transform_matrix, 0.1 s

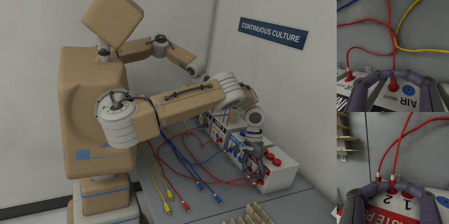R 510 -265 34, 0 -28 -96, 0 96 -28, 6, tips 0 -12 129, 0 11 129. L 486 106 35, -1 -27 -96, 0 96 -27, 0, tips 0 9 130, 0 -7 131. Base. Camera -56 -786 635, 34 82 -46, 94 -34 7
right matrix: -1.000 0.002 0.005 0.510 0.001 0.961 -0.276 -0.265 -0.005 -0.276 -0.961 0.034; gripper: 0.006; thumb: 0.000 -0.012 0.129; index: 0.000 0.011 0.129
left matrix: -1.000 -0.004 -0.011 0.486 -0.001 0.963 -0.271 0.106 0.012 -0.271 -0.963 0.035; gripper: 0.000; thumb: 0.000 0.009 0.130; index: 0.000 -0.007 0.131
base: 0.000 0.000 0.000

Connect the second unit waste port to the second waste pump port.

right matrix: -1.000 0.001 0.001 0.508 0.000 0.961 -0.276 -0.265 -0.001 -0.276 -0.961 0.033; gripper: 0.000; thumb: 0.000 0.009 0.112; index: 0.000 -0.020 0.101
left matrix: -1.000 -0.005 -0.002 0.495 -0.004 0.962 -0.272 0.106 0.004 -0.272 -0.962 0.038; thumb: 0.000 -0.010 0.115; index: 0.000 0.022 0.105
